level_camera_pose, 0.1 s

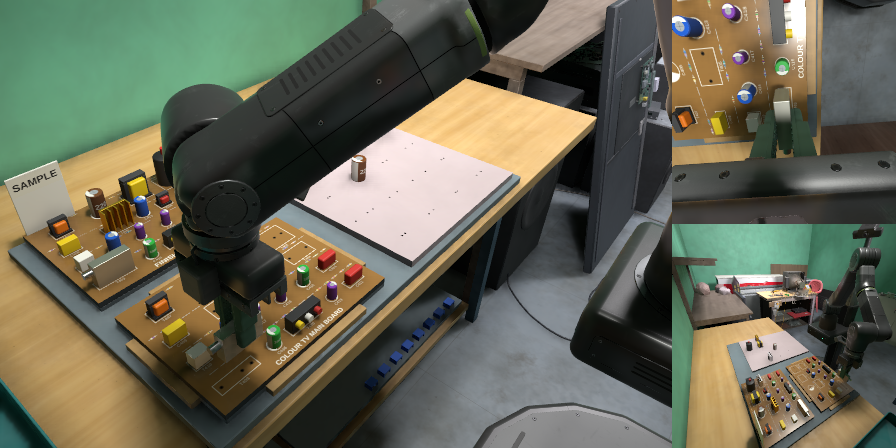R -98 435 389, 0 100 0, 76 0 -65, 14. Camera 1291, 1 60 80, 100 -1 0
R476609347500600500576500435014

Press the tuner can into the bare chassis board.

R474615345500600500576500435000
